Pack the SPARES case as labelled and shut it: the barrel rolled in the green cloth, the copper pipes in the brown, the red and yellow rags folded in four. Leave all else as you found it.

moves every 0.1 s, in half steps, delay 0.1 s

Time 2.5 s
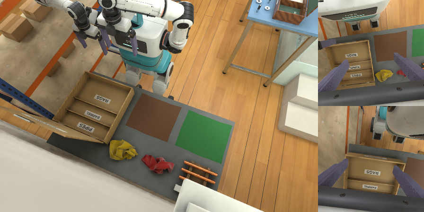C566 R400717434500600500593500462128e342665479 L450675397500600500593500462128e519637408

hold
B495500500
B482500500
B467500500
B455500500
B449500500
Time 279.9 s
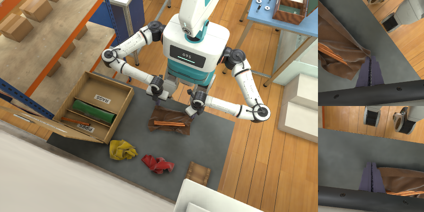C566 R490789379500600500592500462002e425713415 L546789356500600500581500559004e618722335

R504522509 L504524512500510500500
R502514506 L502514506
L501504502
hold
hold
hold
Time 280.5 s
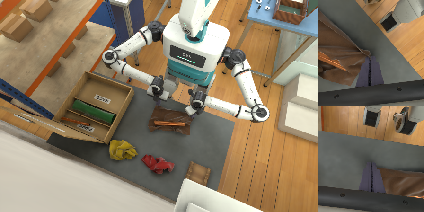C566 R490793381500600500592500462002e425715415 L547793358500600500584500555004e618724335

hold
L500500500500502500500
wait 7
R500500500500500500518
hold
hold
hold
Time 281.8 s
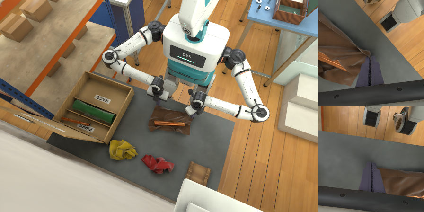C566 R490793381500600500592500462010e425715415 L547793358500600500584500554004e618724335

hold
hold
R500500500500500500505
hold
R498494501
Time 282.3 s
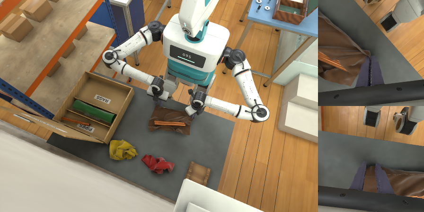C566 R490793381500600500592500462025e425715415 L547793358500600500584500554004e618724335

R494478502
R491462504
R487454506
R487458502500504500505
R490470485502518499500
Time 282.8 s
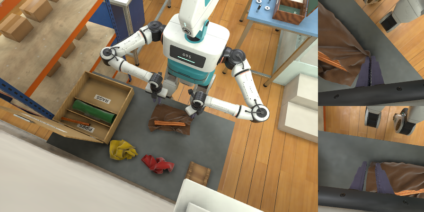C566 R488784382500600500592500462025e423711418 L547793358500600500584500554004e618724335

R493480473500530497509
R494484470500534497500
R494484470502536496505
R494484467502536496500
R492484469500536497504
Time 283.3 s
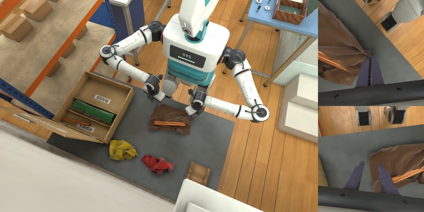C566 R486779375503600501577498437039e423709418 L547793358500600500584500554004e618724335

R492484469499536496500
R492484469499534496505
R492484469502534496500
R492484469502536496504
R492484469500536497500
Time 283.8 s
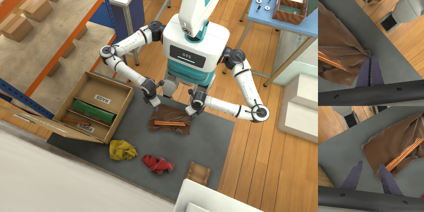C566 R484774366507600500552497414052e424708417 L547793358500600500584500554004e618724335

R494484470499534496505
R495484469499534496500e505488494
R492484469500536497504
R492484469500536497500
R492484469499534496505
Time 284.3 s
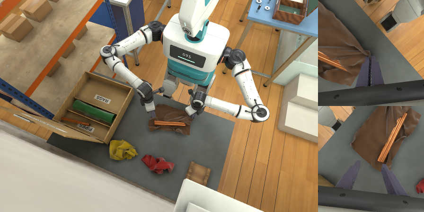C566 R482770358510599498520496402061e425705415 L547793358500600500584500554004e618724335

R492484469499534496500
R494484467500536497504
R493484466502536496500
R492486471500530497500
R497492485499516498500
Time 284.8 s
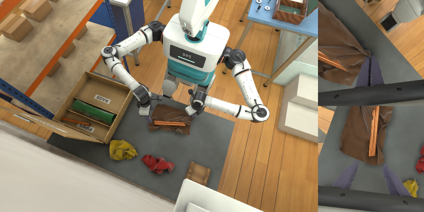C566 R480765349513599496486497401070e427704412 L547793358500600500584500554004e618724335

hold
R500500500
hold
R503508500501498502491
R513528501502494506500
R520548501504492509482
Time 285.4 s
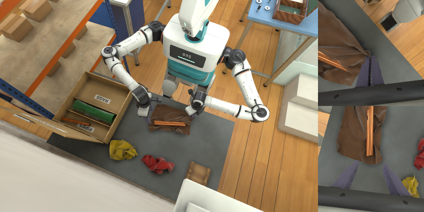C566 R480765348512599495483497402070e427704412 L547793358500600500584500554004e618724335

R522554499504490512500
R522554499504490512482
R523554501503490510500
R519546499503490510500
R510526500
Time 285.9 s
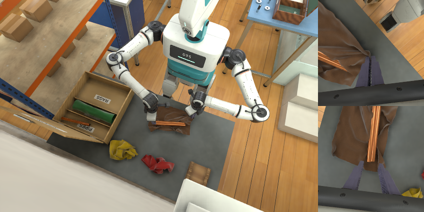C566 R486779347503600499492499400042e434708404 L547793358500600500584500554004e618724335

hold
hold
hold
hold
R502514499500500500495
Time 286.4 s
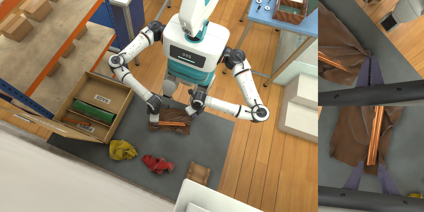C566 R487783348500600500494500400042e436709403 L547793358500600500584500554004e618724335

R502530499
R502538499
R503536500
R503536500
R502534499500500500495
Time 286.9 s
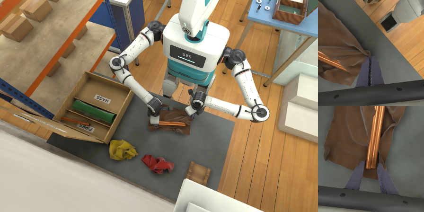C566 R487790347500600500494500400037e437713402 L547793358500600500584500554004e618724335

R502520499
R502506499499500498495
hold
R500500500500500500495
hold
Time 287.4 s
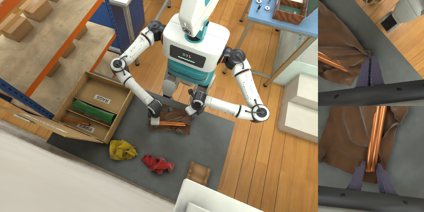C566 R488794347500600500494500400031e437716402 L547793358500600500584500554004e618724335

R500502500500500500504
hold
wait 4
R498500501 L500500500500500500497
R497496500
R497490500
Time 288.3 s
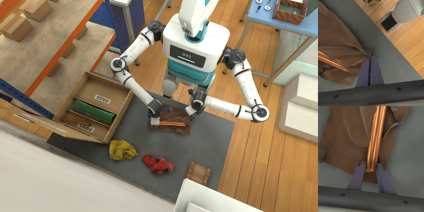C566 R487794347500600500494500400031e437716402 L547793358500600500584500554004e618724335

R497488500 L500500500502500499504
R496488501500500500504
R493492500 L500500500500500500500
R490496500
R487498499
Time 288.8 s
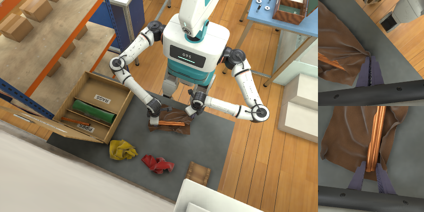C566 R486792347500600500495500400030e436714403 L546792358500600500584500554003e618724335

R487498499
R488498501
R490498500
R489498498
R487500499
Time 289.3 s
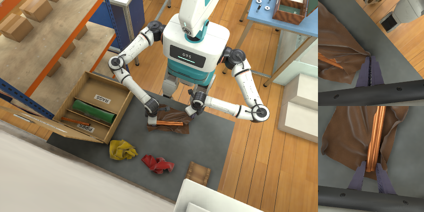C566 R483792348500600500495500400030e435714404 L546792358500600500584500554003e618724335

R486500500
R486498500
R486498500
R486498498
R486500498
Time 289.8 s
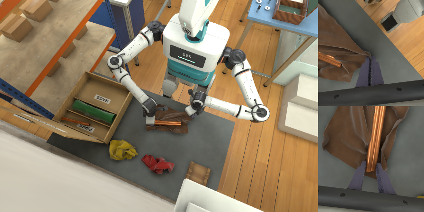C566 R480792348501600500495500400029e433714405 L546792358499600500584501554004e618724335

R486500500
R484500502
R483498500
R483498497
R483498497
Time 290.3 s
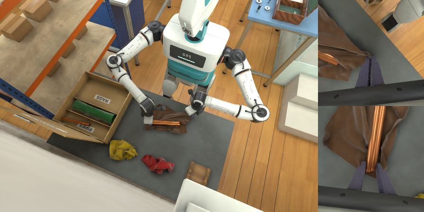C566 R478792348501600500495500400029e432714407 L546792357499600500584501554004e618724335

R482500498 L507502503
R480500499
R480500499
R480498499
R479498498
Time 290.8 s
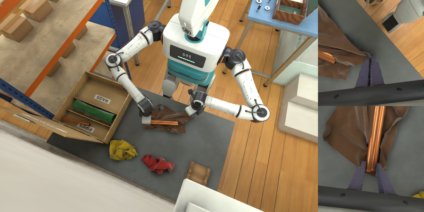C566 R475792348502600500496500400029e431714408 L546792357498600499584502554004e619724335

R479498498e497492502
Re497488502
hold
R489500498500504503504
hold
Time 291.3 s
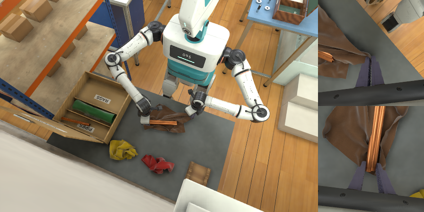C566 R474791348502600500496500400029e430713409 L546792357498600499584502554004e619724335

hold
R490500497
hold
hold
hold
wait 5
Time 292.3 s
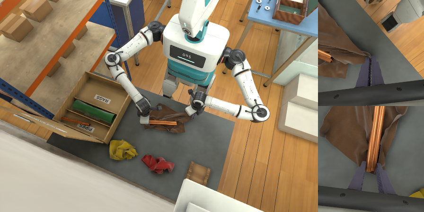C566 R473791348502600500495500400029e430713409 L546792357499600500584501554004e619724335

hold
hold
hold
hold
hold
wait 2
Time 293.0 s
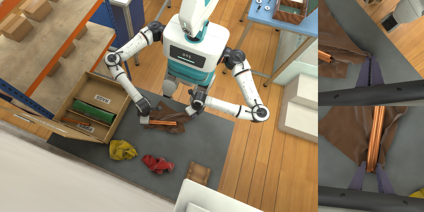C566 R473791348502600500495500400029e429713409 L546792358499600500584501554004e618724335

hold
hold
hold
hold
hold
hold
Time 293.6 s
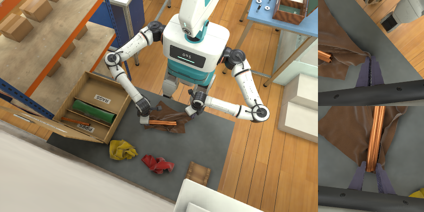C566 R473791348501600500495500400028e429713409 L546793358499600500584501554004e618724335

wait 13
R497500500500500503504
hold
hold
hold
hold
L502500496
R497500500500502503500 L503500490
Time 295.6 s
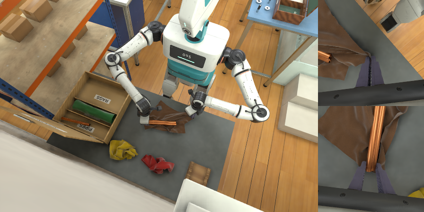C566 R473791348501600500495500400028e430713409 L546793358499600500584501554003e618724335

L504498488
R499500498500502503500 L502498489
R499500498498502504500 L502500489
L504500488
R497500500 L504498488
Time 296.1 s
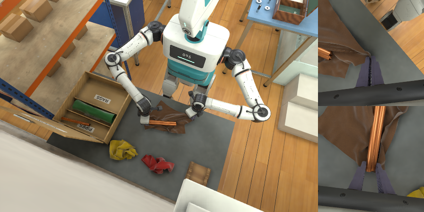C566 R473791348499600499494499400026e430712409 L547792355500600500584500554003e619724335

R500500500501500502494 L502498489
L499498491
L499500496
hold
R500500500502500499494
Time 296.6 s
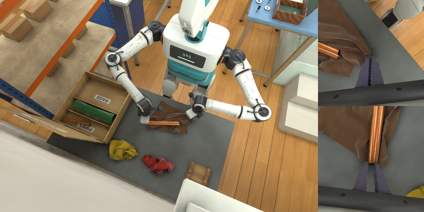C566 R472791348498600499494499400016e430712408 L547792353500600500584500554003e620723336

hold
R500502500500500500497
hold
R500502500500500500497
R500500500
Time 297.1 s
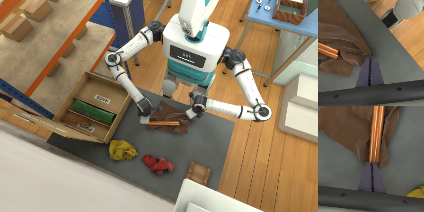C566 R472791348498600500494500400000e430712408 L547792353500600500584500554003e620723336

hold
hold
hold
hold
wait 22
R500498500500500500537 L498500497500502500500
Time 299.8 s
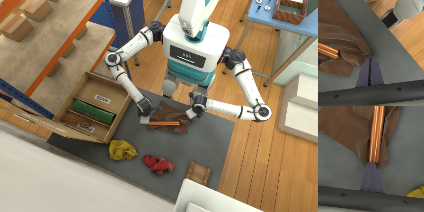C566 R472791348498600500494500400000e430712408 L547792353500600500584500554003e620723336

R500494500 L497500495500504500500
R500490500 L495500493500506500500
R500490500 L497500492500506500500
R500492500 L497500492500506500500
R502494499 L497500492500506500500
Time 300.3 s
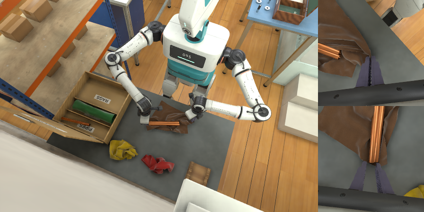C566 R472790348498600500494500400036e430711408 L546792351500600500586500551003e620723335

R515498497500496500500 L495500493500506500500
R530500494500492497500 L495500493500506500500
R536500492500490497500 L495500493500506500500
R534502493500492497500 L495500493500506500500
R521508495 L495500493500506500500
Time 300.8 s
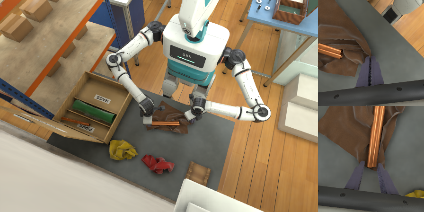C566 R477789347499600500499500400037e433711406 L545792349500600500589500546003e619723335

R506516498 L497500492500506500500
R500520500 L497500492500506500500
R500518500 L495500493500504500500
R500518500 L495500493500506500500
R500518500 L497500492500506500500
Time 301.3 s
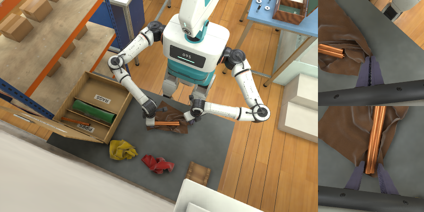C566 R480793346500600500500500400037e434714404 L544792347500600500591500541003e618723335

R500512500
L499500498
hold
hold
R500500500500498500493
hold
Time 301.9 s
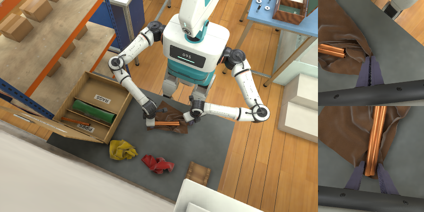C566 R480795346500600500500500400037e434715404 L544792346500600500592500539003e618723335

hold
R500500500500500500493
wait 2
R500498500
R500496500
R500496500
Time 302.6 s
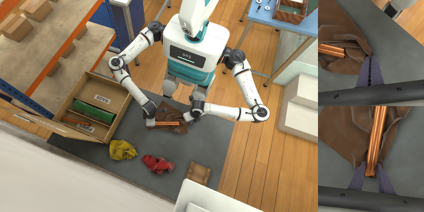C566 R480795346500600500501500400029e434715404 L544792346500600500592500539003e618723335

hold
hold
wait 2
L504500499
L510500500
L511500502
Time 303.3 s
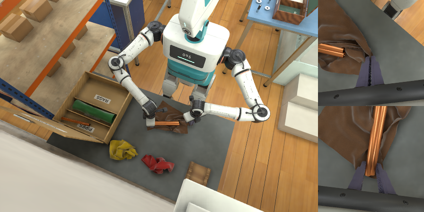C566 R480795346500600500501500400029e434715404 L544792346500600500592500539003e618722335

L510500500
L510500500
L510500500
L512500499
L512500499
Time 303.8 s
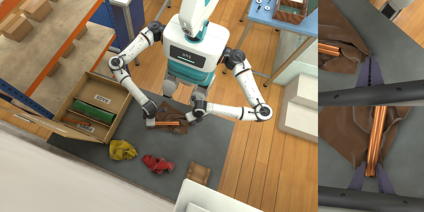C566 R480795346500600500501500400029e434715404 L547792346500600500592500539003e621722336

L511500502
L511500502
L510500500
L510500500
L512500499
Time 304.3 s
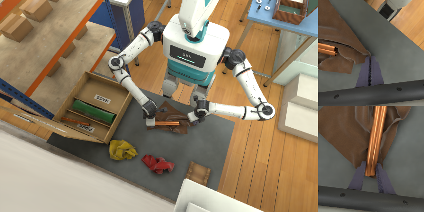C566 R480795346500600500501500400029e434715404 L550792346500600500592500539003e624722337

L512500499
L512500499
L511500502
L513500501
L512500499
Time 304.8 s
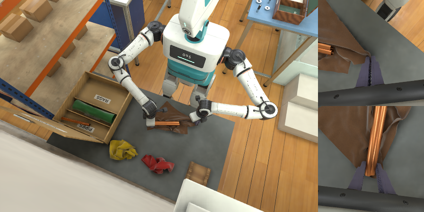C566 R480795346500600500501500400029e434715404 L553792346500600500592500539003e627721338

L512500499
L513500501
L513500501
L513500501
L513500501
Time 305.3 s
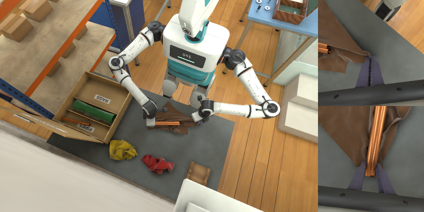C566 R480795346500600500501500400029e434715404 L556792346499600500592501539004e630721340

L516502501
L516502501
L516502501
hold
hold
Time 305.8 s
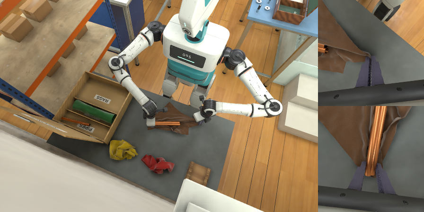C566 R481795346501600500501500400029e434715404 L558792346499600500592501539004e633720341

hold
R492500499500500503500
L510500500
L513500501
L513502501
R493500500 L516502501
L516502501
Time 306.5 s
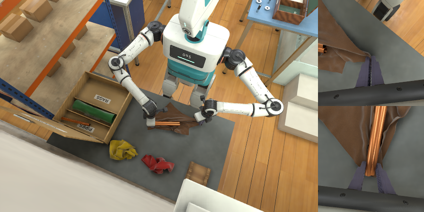C566 R481795346501600500501500400029e434715404 L559792346499600500592501539004e635720342

L516502501
L517502500
L517502500
L518502502
L518502502
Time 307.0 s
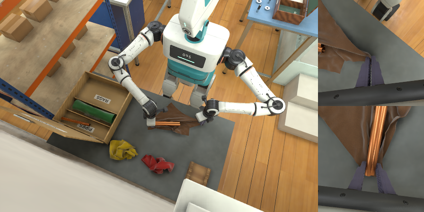C566 R481795346501600500501500400029e434715404 L561792346498600500592502539004e637720343

L518502502
L518502502
hold
hold
hold
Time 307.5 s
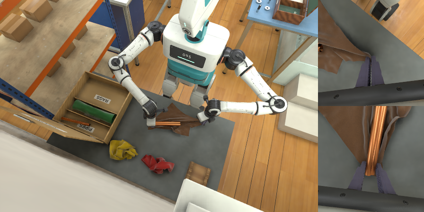C566 R482795346501600500501500400029e434715404 L563792346498600500592502539004e639719345

hold
L511502502
L513502501
L516502501
R490500500 L517502500
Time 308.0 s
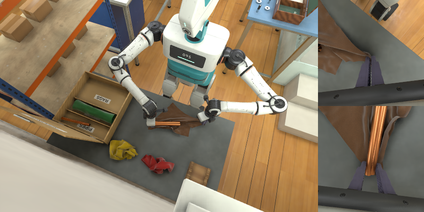C566 R481795346501600500501500400028e434715404 L564792346499600500592501539004e640719345

L517502500
L517502503
L516502501
L516502501
L516502501
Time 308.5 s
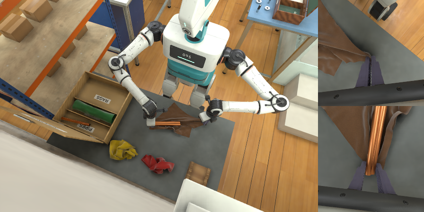C566 R481795346501600500501500400028e434715404 L566792346499600500592501539004e642719346

R494500499500500503493 L513500501
L511500502
L513502501
L513502501
hold
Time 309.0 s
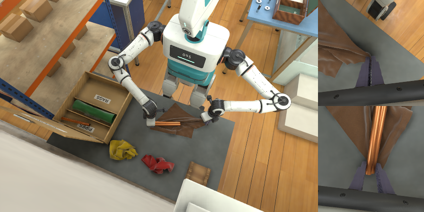C566 R481794346500600500501500400027e434715404 L569792346499600500592501539004e644718348

hold
hold
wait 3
R494502502
hold
hold
